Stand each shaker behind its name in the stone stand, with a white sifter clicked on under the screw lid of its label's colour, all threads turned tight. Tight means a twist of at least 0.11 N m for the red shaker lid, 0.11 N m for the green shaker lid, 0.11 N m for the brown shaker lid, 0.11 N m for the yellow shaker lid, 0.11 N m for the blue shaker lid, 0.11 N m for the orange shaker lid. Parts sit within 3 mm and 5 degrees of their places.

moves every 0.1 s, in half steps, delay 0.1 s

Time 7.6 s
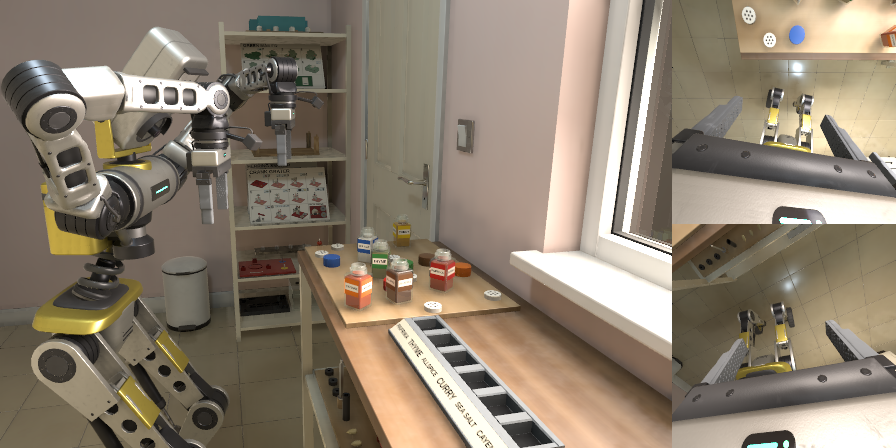C514 R439555491500600500498500400110e396499433 L466540569500600500499500400110e424498626

hold
L490500512
L476500532
L464500552
L454500564
L445500571e449520566
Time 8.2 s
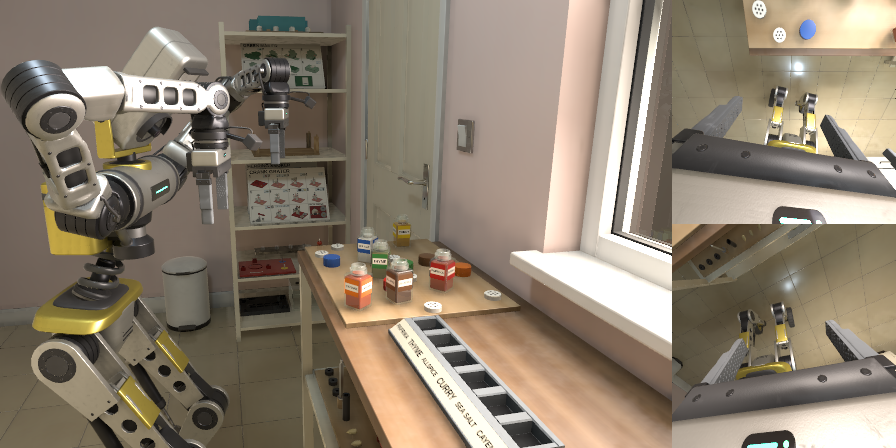C514 R439555491500600500498500400110e396499433 L460540577500600500499500400110e420499633

L442498577e443526566
L444498575e446534563
L447500572e452540557
L452500565e459540548
L459500553e466536538
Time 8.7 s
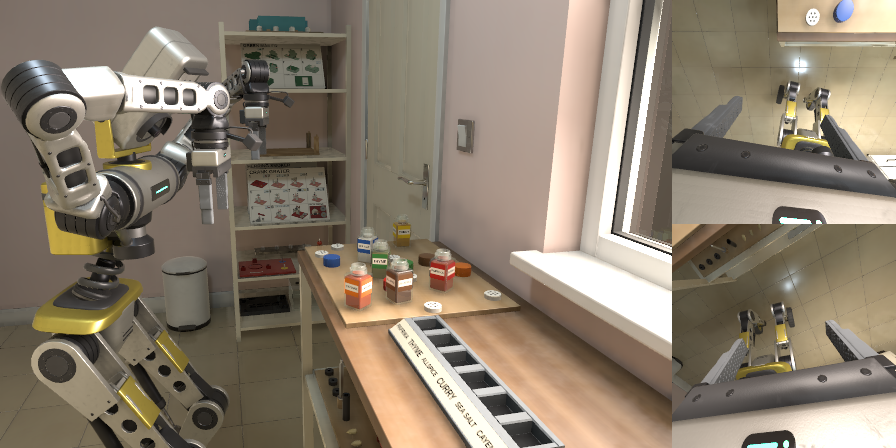C514 R439555491500600500498500400110e396499433 L445540598501600499499499400110e406508652

L475500534e479524523
L492500514
hold
hold
hold
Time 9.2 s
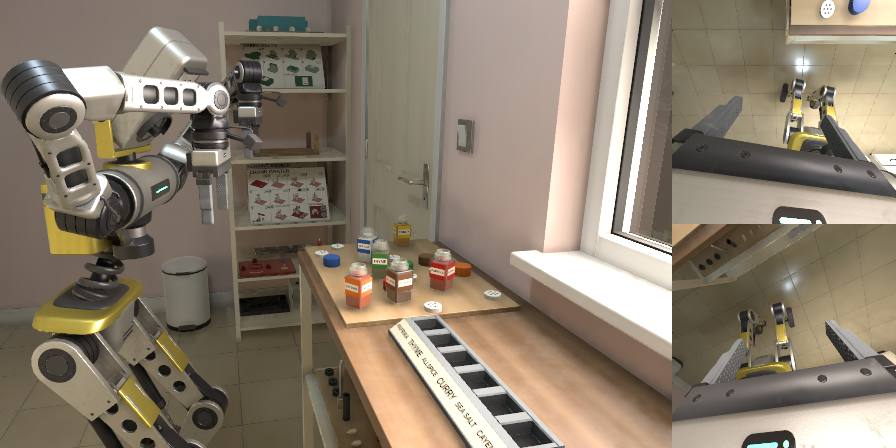C514 R439555491500600500498500400110e396499433 L440540604500600500498500400110e401513657

R500494500 L500494500
R500482500e500482500 L500482500e498482499
R500466500e500464500 L500466500e498464499
R500454500e500456500 L498454499e500456500
R500450500e498456501 L500448500e501454498
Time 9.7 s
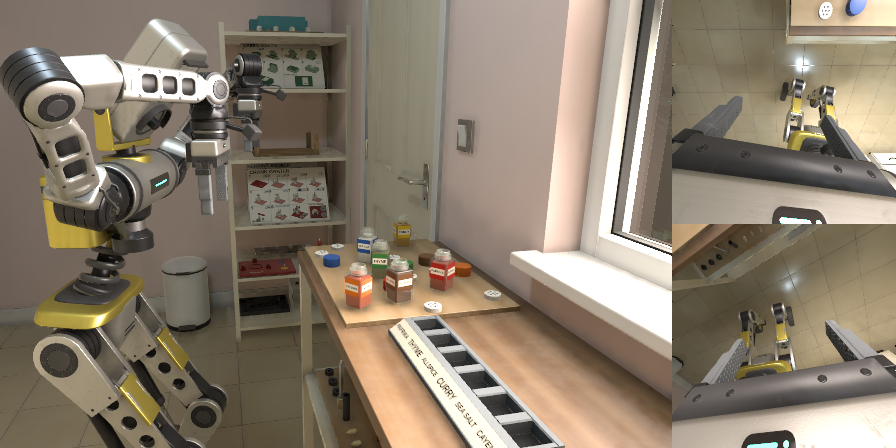C514 R439550491500600500498500400110e396495433 L440534604500600500499500400110e401509657

R500452500e499458502 L500454500e501456498
R500458500e500460500 L500460500e500460500
R500468500e502462499 L500468500e499464502
R500482500e502470499 L500480500e499474504
hold
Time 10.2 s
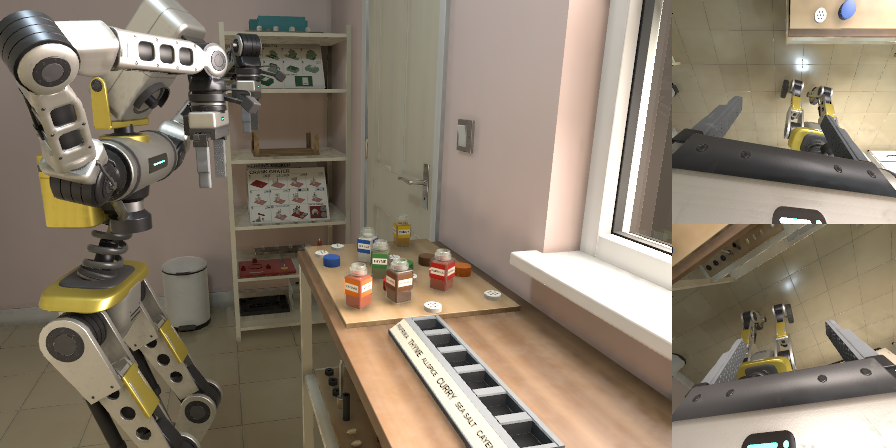C514 R439538491500600500498500400110e396484433 L440523604500600500498500400110e401497657

hold
hold
hold
L500500500
B500500495
B500500483
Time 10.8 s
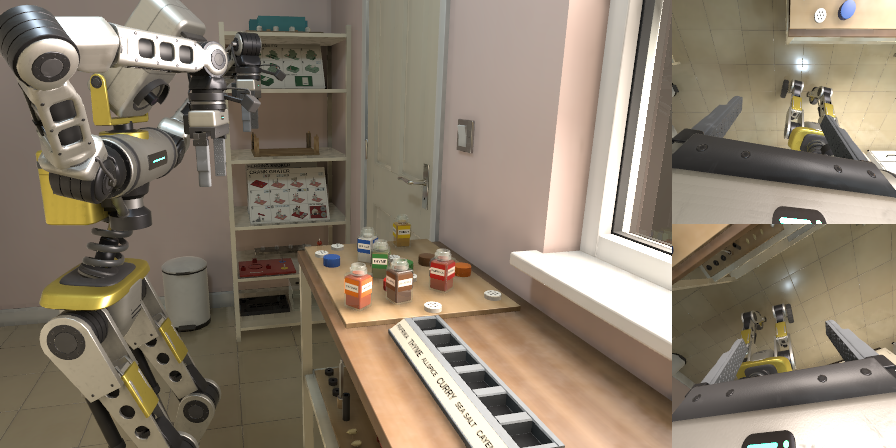C514 R439538491500600500498500400110e396482433 L440523604500600500499500400110e401496657

B500500468
L501500498 B500500453
R499500498 B500500442
L501498498 B500500435
L501498498 B500500432
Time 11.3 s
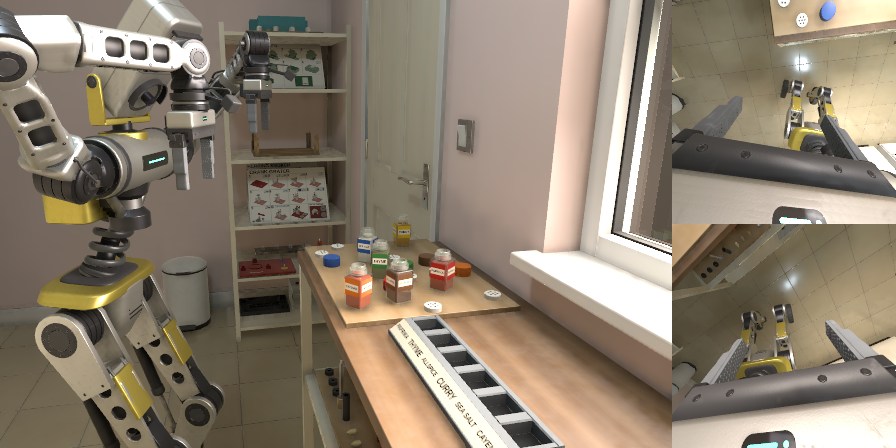C514 R432538482500600500484500401110e381482430 L449523593500600500485500401110e417496652

B500500434
B500500440
B500500450
B500500464
B500500479
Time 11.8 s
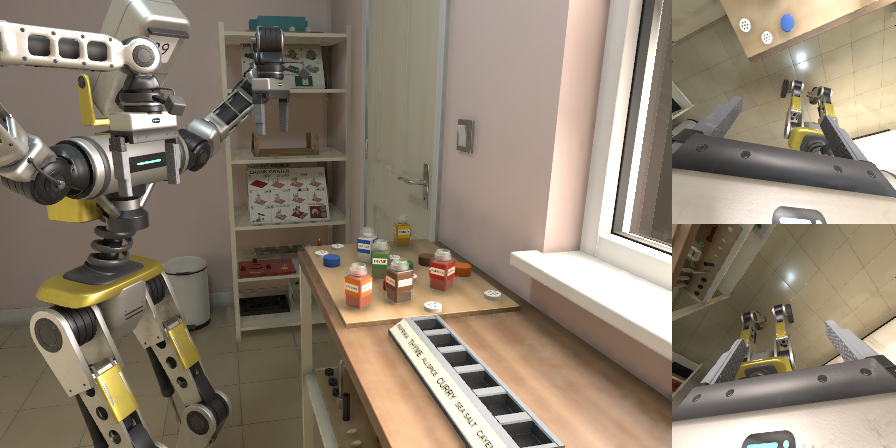C514 R416538469500600500461500408110e354482431 L459522573500600500462500408110e442496637

R501500502 L499500502 B502500493
B511500500
L501502502 B526500501
B540500500
R507502496 B550500500
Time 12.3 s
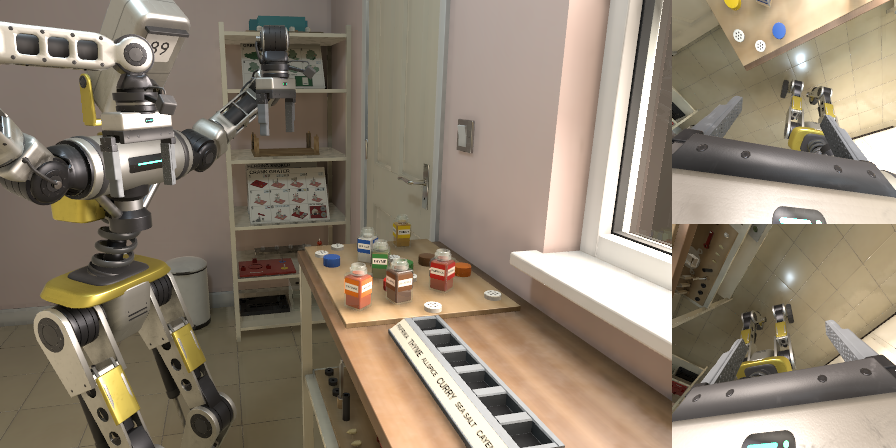C514 R417538465501600500458500409110e355482429 L464522568501600500458500409110e450496632

L502500499 B556500500
B557500499
B554500499
B547500500
B537500500
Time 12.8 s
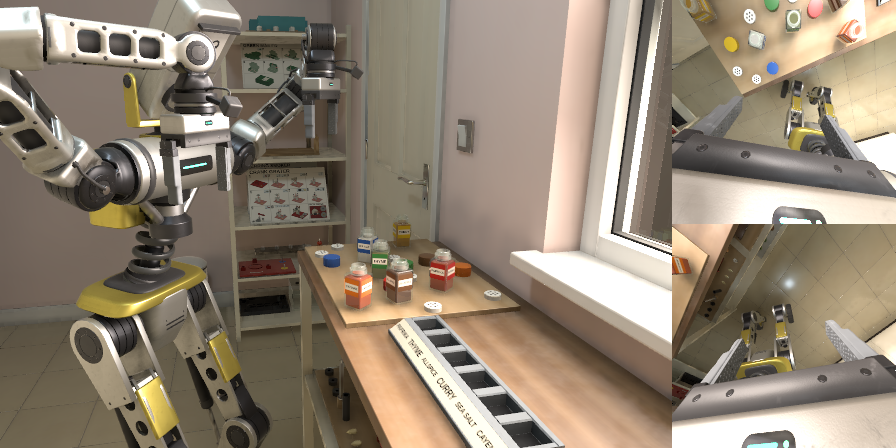C514 R446538452500600500458500409110e382482417 L492523555500600500458500409110e477496620

B523500500
B509500500
B500500505
B498500513
B499500522
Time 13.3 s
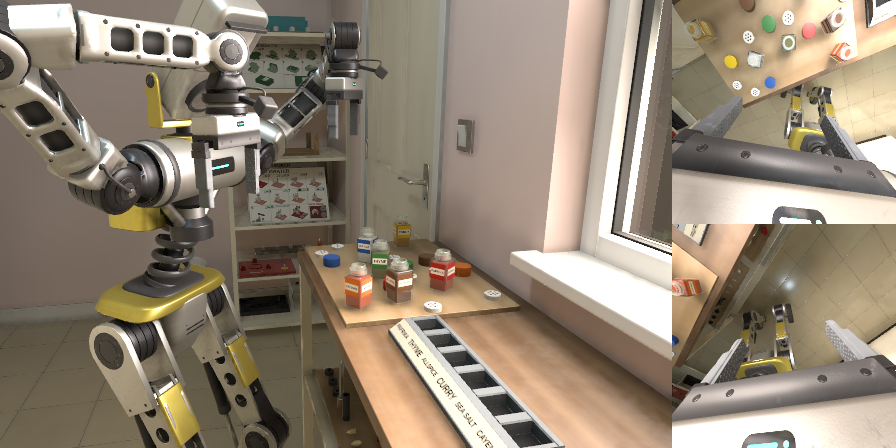C514 R456538448500600500458500409110e393482412 L502523551500600500459500409110e487496615

B501500531
B501500540
L499500502 B501500548
R501500502 B500500555
B500500561
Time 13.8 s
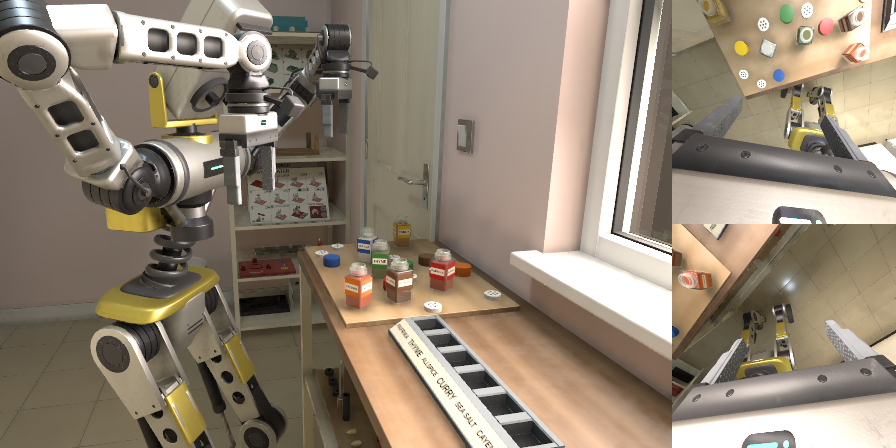C514 R465538454500600500471500404110e408482410 L497523563500600500471500404110e474496625

B500500567
B500500571
B500500575
B500500577
B500500579
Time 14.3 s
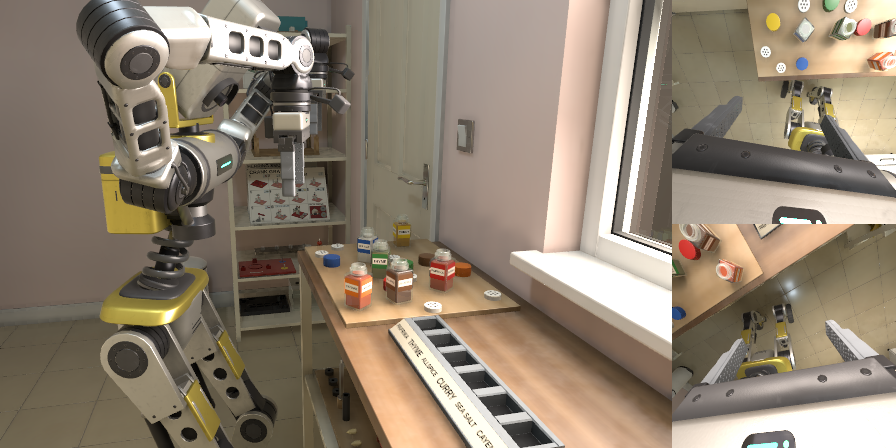C514 R481538471500600500497500400110e437482414 L483523584500600500497500400110e444496637

B500500579
B500500578
B500500576
B500500573
B500500569
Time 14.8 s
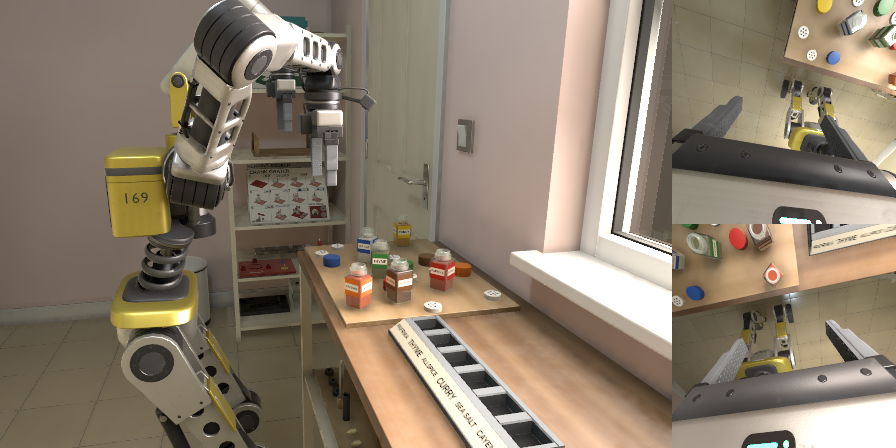C514 R492538494500600500527500404110e468482426 L461523602500600500527500404110e408496642

B500500565
B500500559
B500500551
B500500544
R501500498 B500500536
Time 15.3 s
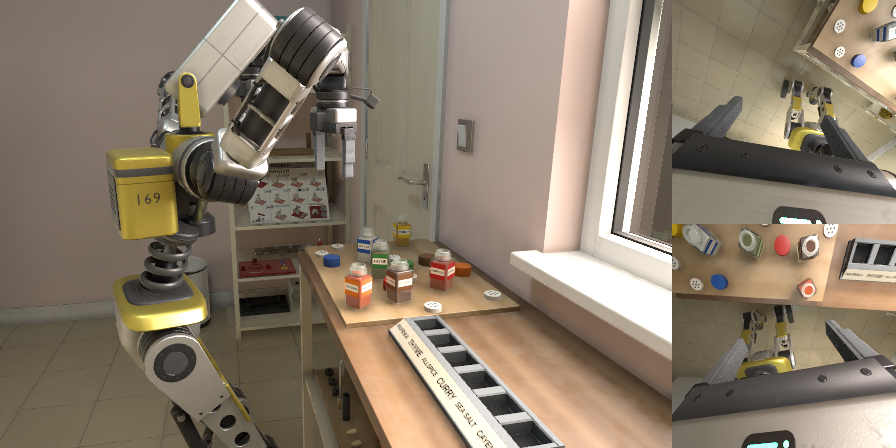C514 R496538514500600500549500413110e489482443 L440523612500600500549500413110e379496638

B500500527
B500500518
B500500509
R501500498 L502500499
hold
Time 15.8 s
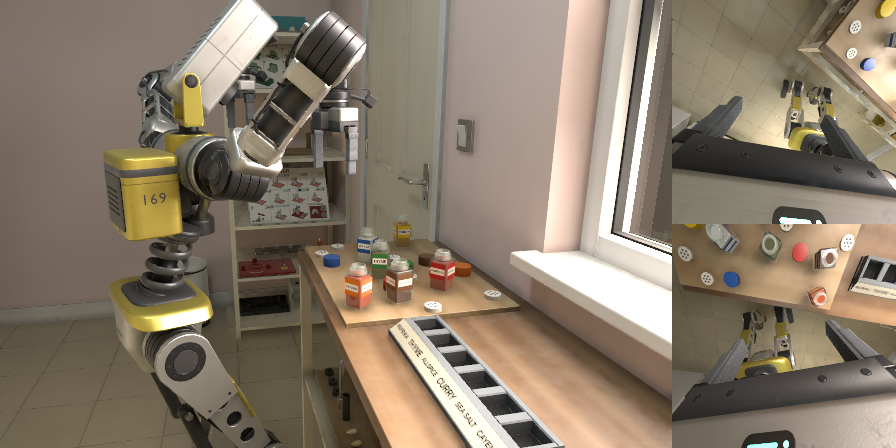C514 R497538522500600500557500418110e496482450 L431523614500600500557500418110e368496634

hold
hold
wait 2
R505498497500504500500
R512496493502508499500
R520494487505512497500
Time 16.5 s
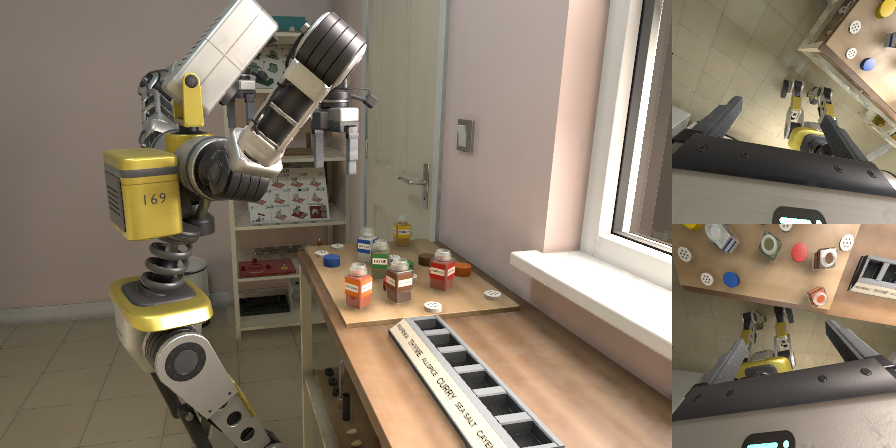C514 R497538522500600500556500417110e496482450 L432523614500600500557500418110e368496634

R528494481507516498500e492514471
R534492477509522498500e487516465
R538492472511526499500e489524459
R543494467512528502500e490530455
R547496462512530502500e488534455
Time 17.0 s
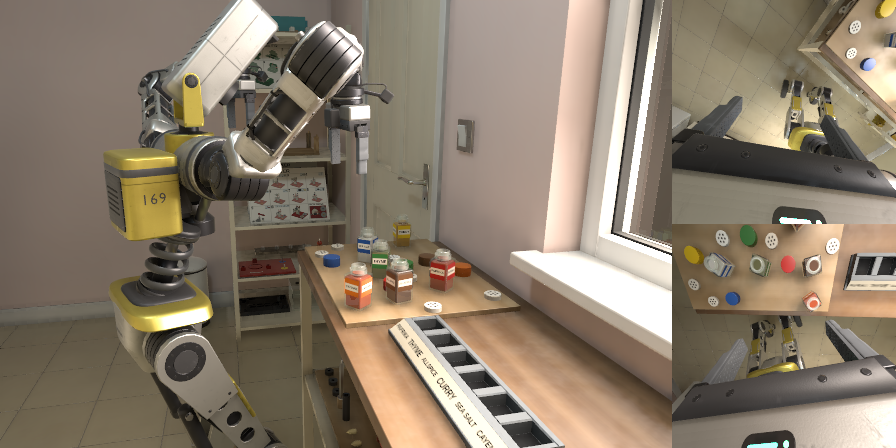C514 R505536516502600507540506409110e494487441 L432523614500600500557500418110e368496634

R548500458514534502500e489544453
R547506455515536505500e493552454
R545514455514534508500e497558455
R544522459516532511500e499564460
R542530464515532513500e506574466
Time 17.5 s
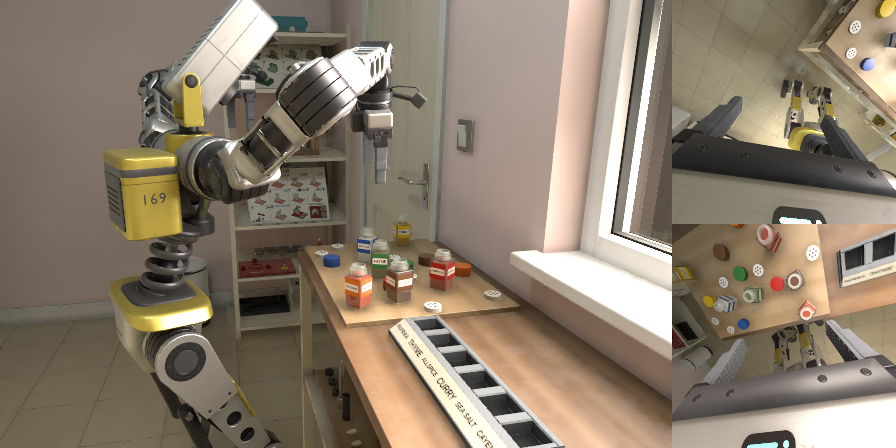C514 R518537504502598521509521403110e491501428 L432522614500600500557500418110e368496634

R535538473514530515500e510578474
R532546484514526517500e515578484
R528552496511522518500e523580494
R522556509509518519500e530580505
R518558524507512519500e536576519
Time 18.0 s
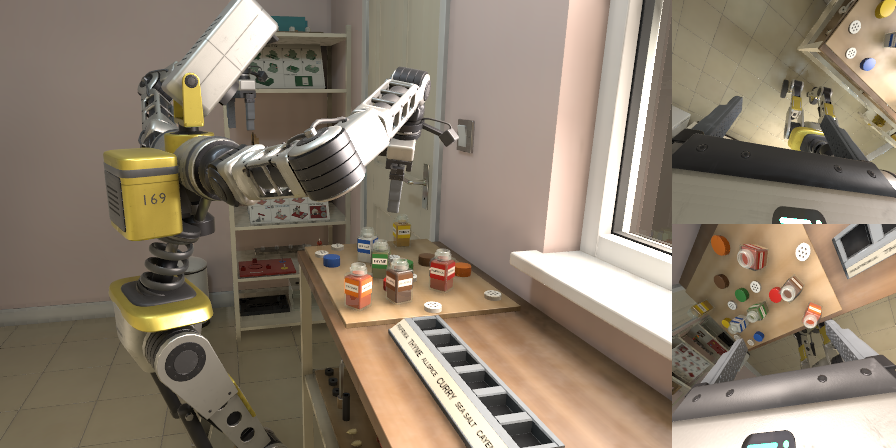C514 R528548498494593535479534408110e495523422 L432522614500600500557500418110e368496634

R511558539503508518500e543570531 Le502500501
R504554549499504516500e546562541
R501546559497498512500e548550550
R496544563491496510500e549540558
R492538569490494505500e550524565
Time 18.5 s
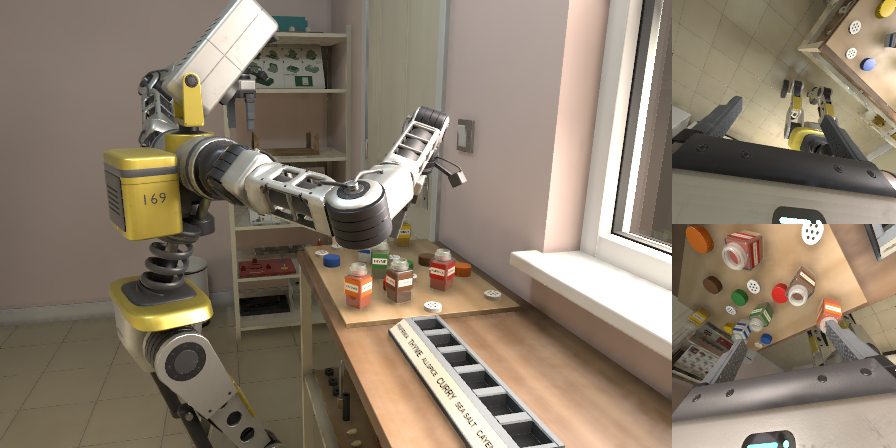C514 R530563510482591538468531410110e507541431 L432523614500600500557500418110e368496634

R490532570487494500500e545514566
R489524566486492498500e542506569
R488520561485492495500e538498570
R490516555482492490500e533488564
R490512549483492489500e529482565
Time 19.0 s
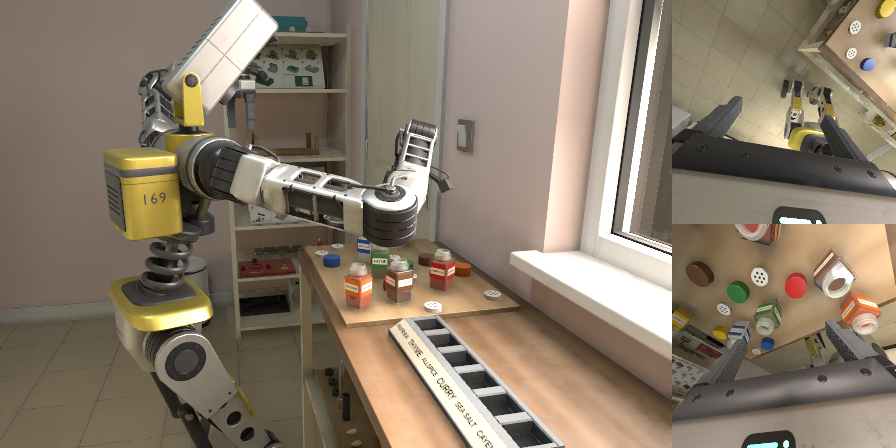C514 R528572528479595524474519405110e520545450 L432523614500600500557500418110e368496634

R491508543483494487500e523478557
R495506536486494485500e518478553
R497502530488494484500e514472546
R499500525488496486500e510476543
R501500519489498486500e506480535 Le500496500
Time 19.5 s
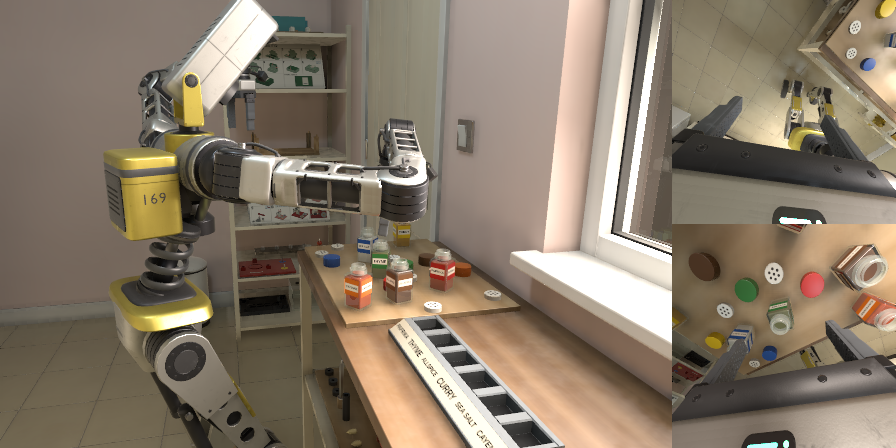C514 R526574540490599508482506402110e526538466 L432523614500600500557500418110e368496634

R500500515493498489500e505480525
R501500511494498492500e503486520
R502498507497500495500e504492514
R499500504499500498500e500496506
R500500500
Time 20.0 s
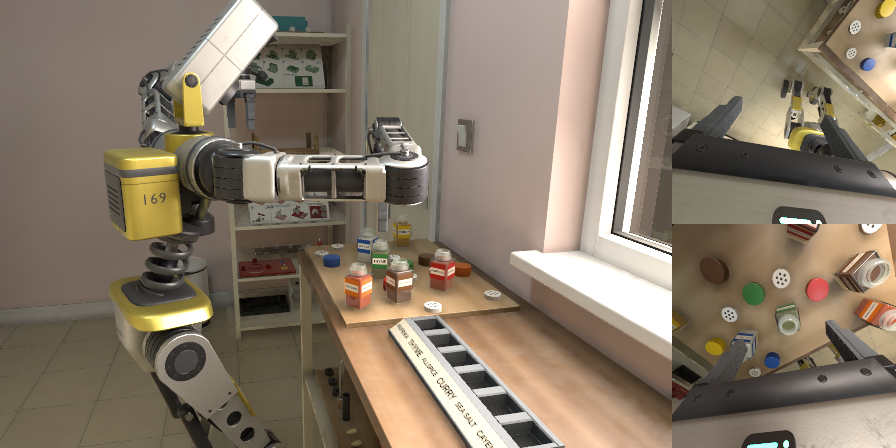C514 R526574544500600500484500401110e527534473 L432522614500600500557500418110e368496634

hold
hold
hold
R493530494500500500460
R486562490500500500460
R490576491500500500466
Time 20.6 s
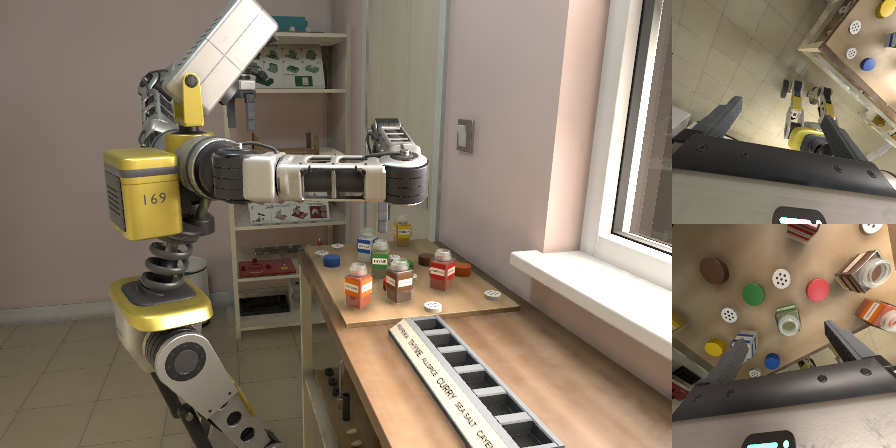C514 R526576543500600500484500401092e527535472 L432523614500600500557500418110e368496634

R495572496
R498560499
R500544500
R500528500
R500514500
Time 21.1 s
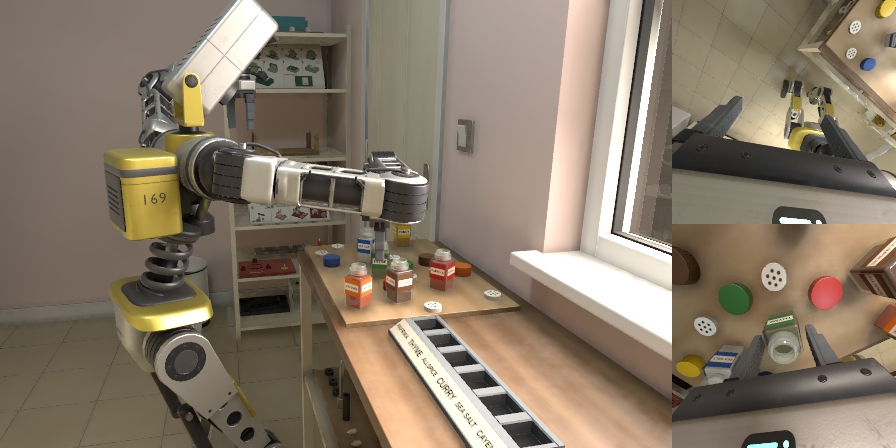C514 R524594542500600500484500401058e526542470 L432523614500600500557500418110e368496634

R500506500
hold
hold
hold
R500500500500498500460
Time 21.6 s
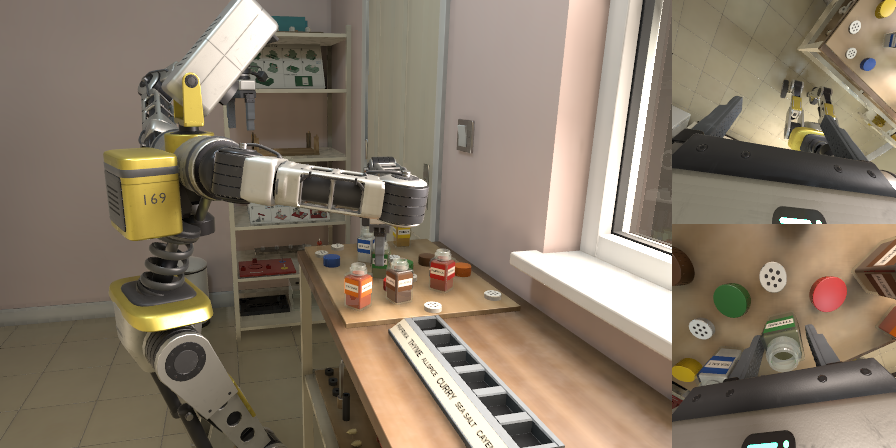C514 R524596542500600500484500401058e526543470 L432523614500600500557500418110e368496634

R500500500500498500460
R500500500500500500460
R500500500500500500490
R500500500500500500490
R500500500500500500490
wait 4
R500478500
R500452500
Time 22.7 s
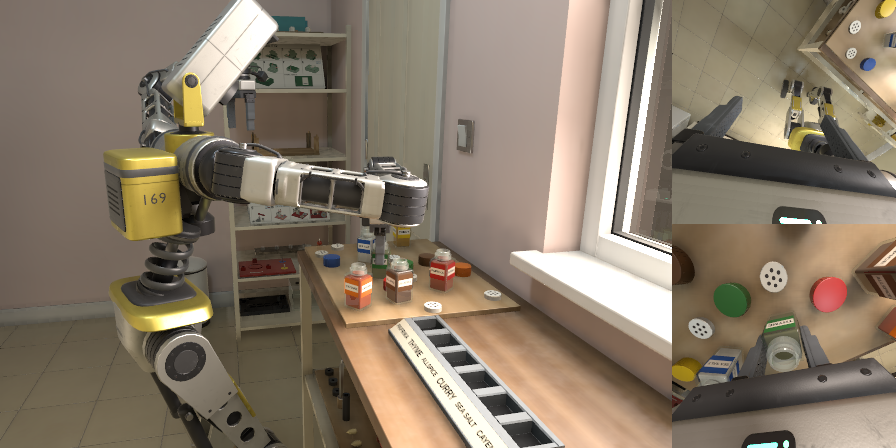C514 R524596542500600500484500401043e526543470 L432523614500600500557500418110e368496634

R500428500
R501412498500502500500
R503404490500504500500
R507408477500508500500
R512438445500518500500e490470455
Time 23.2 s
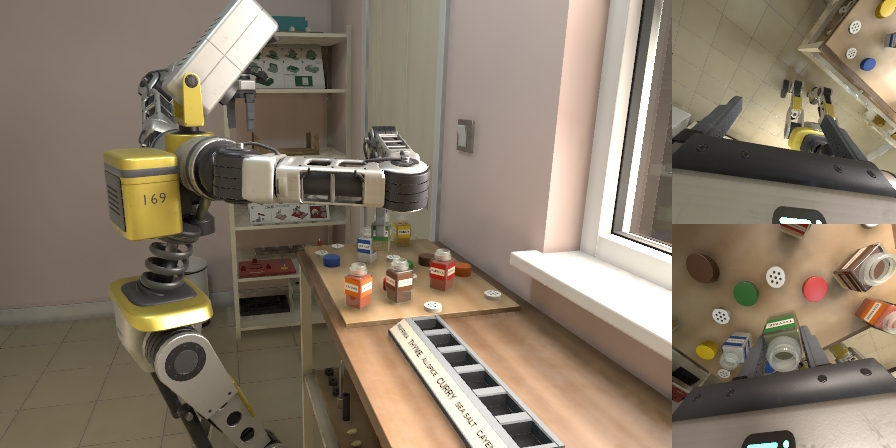C514 R525576541500600500483500401043e527535470 L432523614500600500557500418110e368496634

R519470416500526500500e480484419
R523490402499532502500
R523496402499536502500
R521500408500536500500
R520500412498536499500
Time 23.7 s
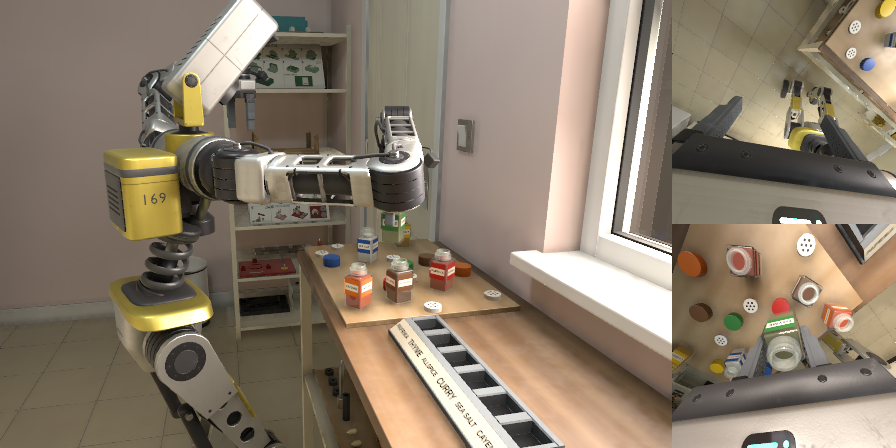C514 R530567519500600500458500409043e521532450 L432523614500600500557500418110e368496634

R519498414498536499500
R519498414500536500500
R519500416500536500500
R519498416500536500500
R521498416498536499500
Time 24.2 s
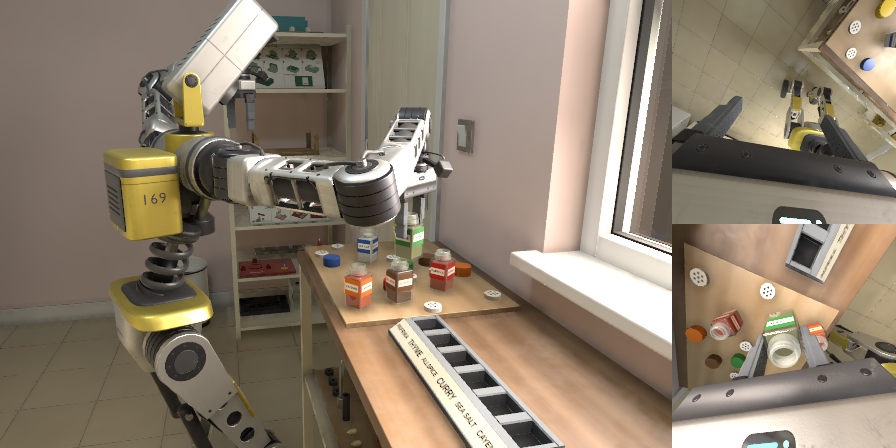C514 R535567495500600501430501429043e507533431 L432523614500600500557500418110e368496634

R519498414498536499500
R520500412500534500500
R521500408500534500500
R522498404500534500500e455502470
R522504404500534500500e458506473
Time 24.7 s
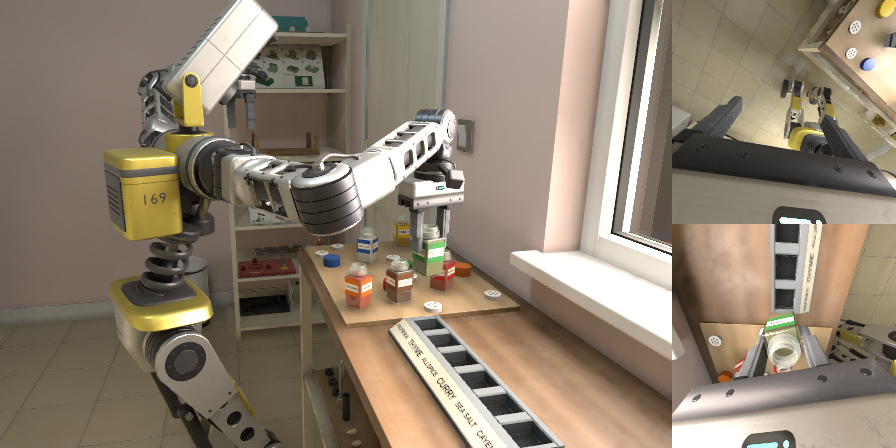C514 R540567470500600501410500457043e493532419 L432523614500600500557500418110e368496634

R518530418498528499500
R514556438498522499500
R508574467
R501576490500504500500
R500562500
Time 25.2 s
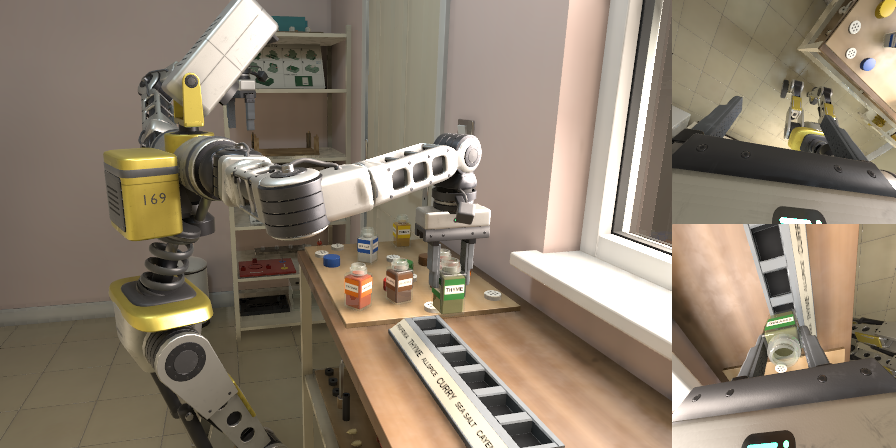C514 R545578451500600500402500479043e483532414 L432522614500600500557500418110e368496634

R500544500
R499522502
hold
hold
hold
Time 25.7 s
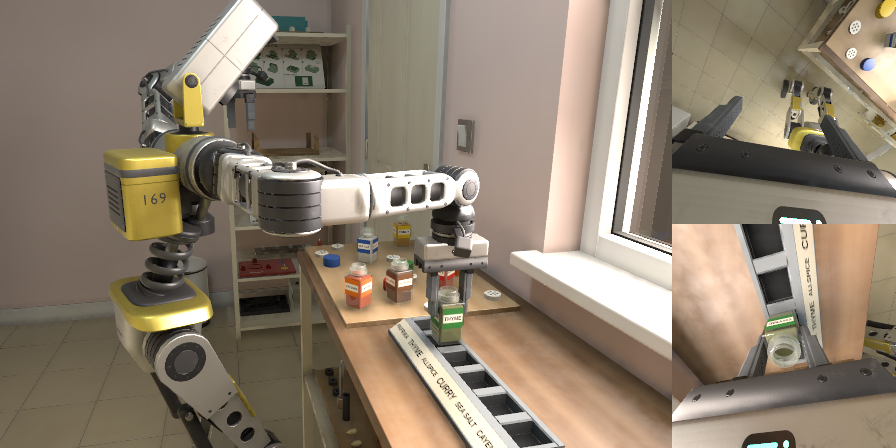C514 R545588451500600500402500480043e483532414 L432523614500600500557500418110e368496634

R496494505
R495490511
R496492507
R499496504
hold
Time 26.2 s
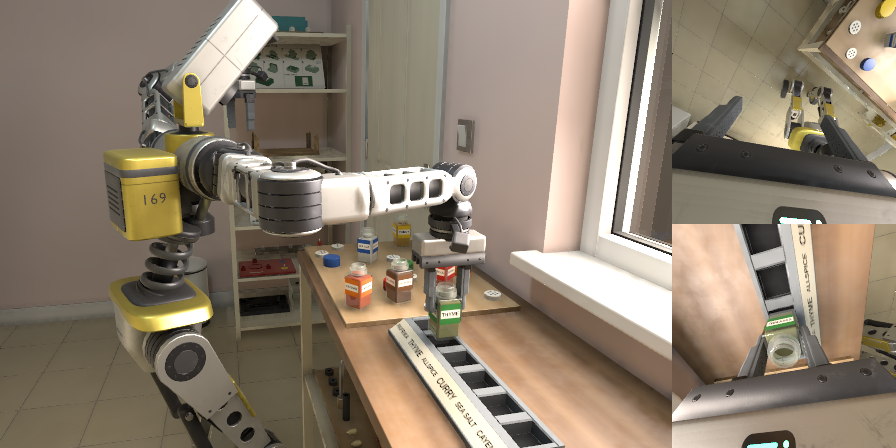C514 R544587452500600500402500479043e483532414 L432523614500600500557500418110e368496634

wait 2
R500502500
R500506500
R500508500
R500508500
R500508500
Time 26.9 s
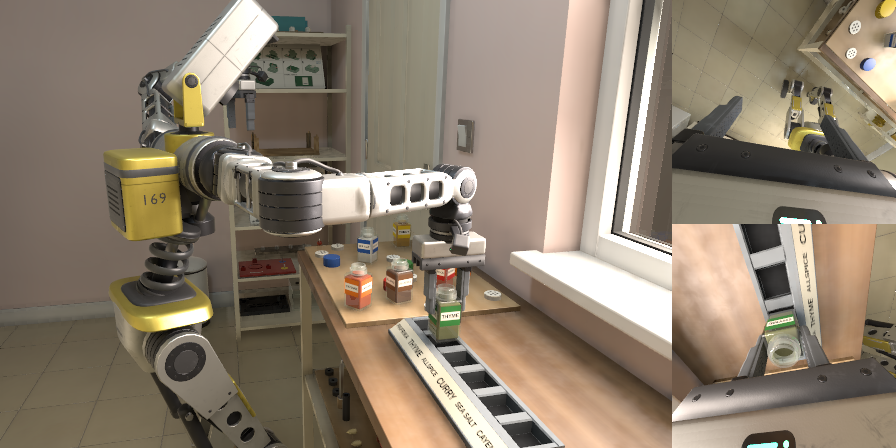C514 R544588452500600500402500479043e483532414 L432523614500600500557500418110e368496634

R498510499
R500510500
R500508500
R500508500
R500510500
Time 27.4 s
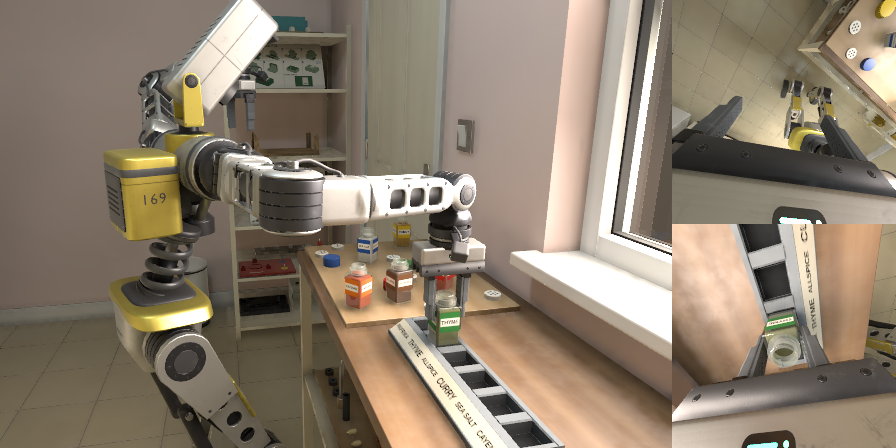C514 R544591452500600500402500479043e483532414 L432523614500600500557500418110e368496634

R500510500
R500508500
R500508500
R500510500
R500510500
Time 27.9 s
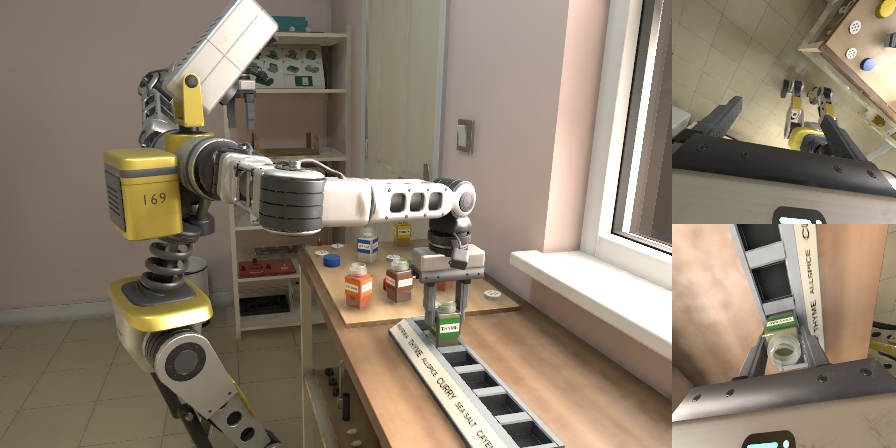C514 R544594452500600500402500479043e483531414 L432523614500600500557500418110e368496634

R500510500
R500500500
hold
hold
hold
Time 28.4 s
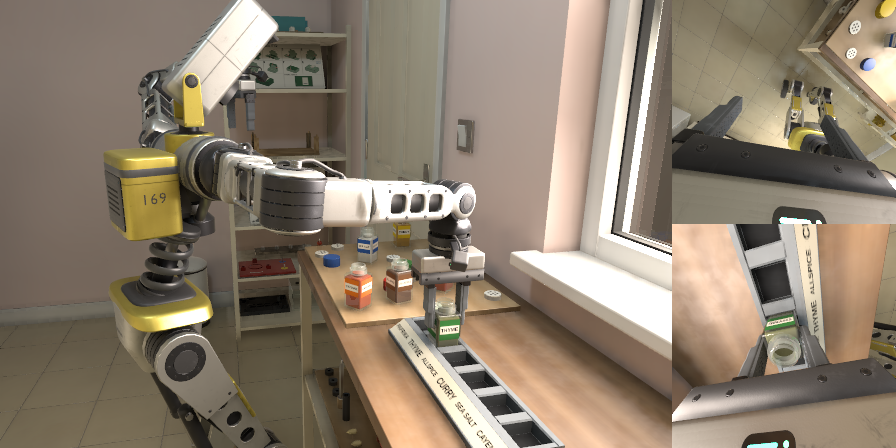C514 R544594452500600500402500479043e483531414 L432523614500600500557500418110e368496634

hold
hold
R500500500500500500514
hold
hold
hold
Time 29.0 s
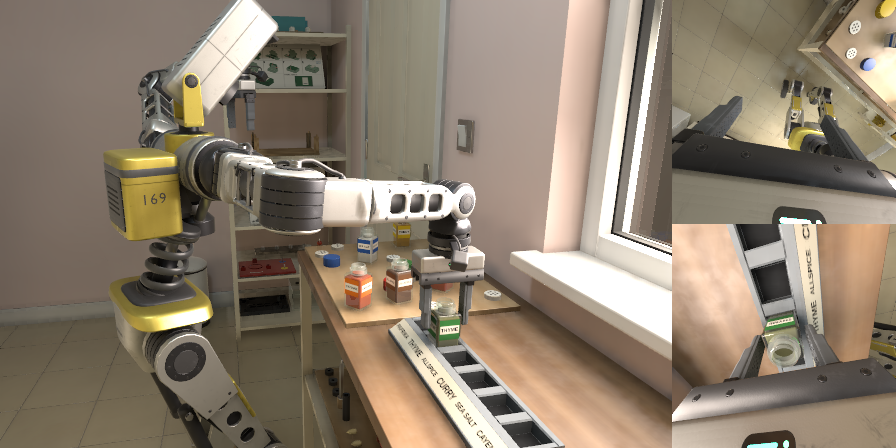C514 R544594452500600500402500479057e483531414 L432523614500600500557500418110e368496634

R500498500
R498482499
R500460500
R500438500
R498424506
R492434533500496500500
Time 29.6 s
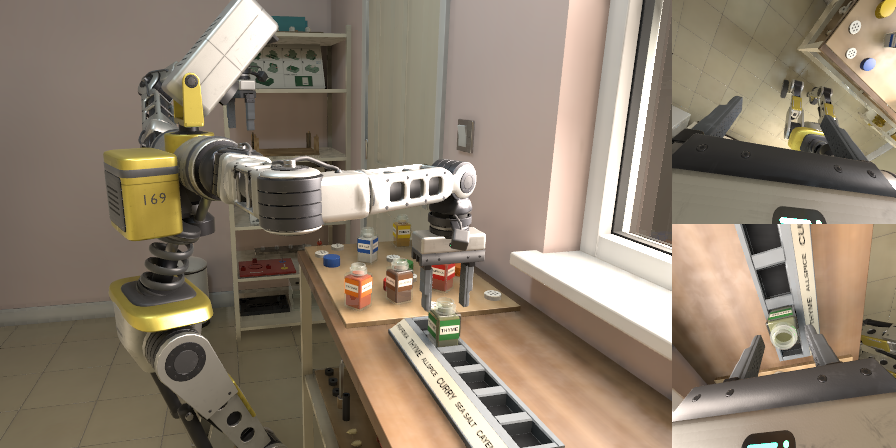C514 R544584453500600500402500480057e483531414 L432523614500600500557500418110e368496634

R484456566500492500500
R481480586499488502500
R479498592499486502500
R478508594500486500500
R478510596500486500500
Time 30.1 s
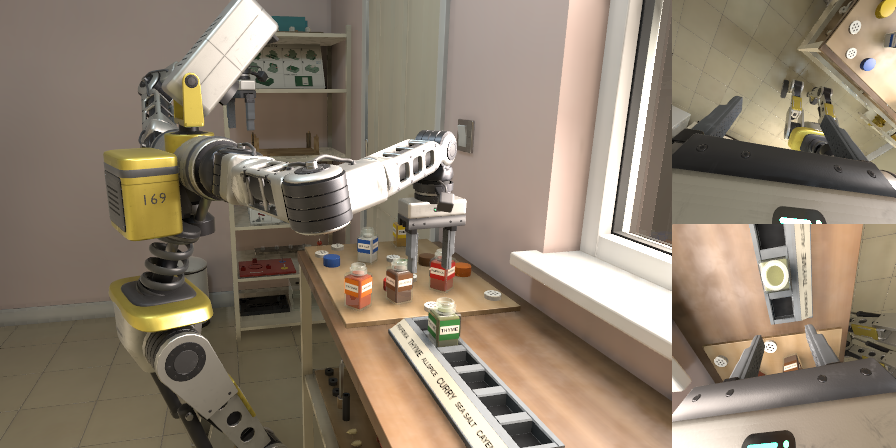C514 R539576473500600500405500470057e491532418 L432523614500600500557500418110e368496634

R478510596500484500500
R478508594500484500500
R478506587502488501500
R481506578502492501500e546504547
R487506559500494500500e536500540
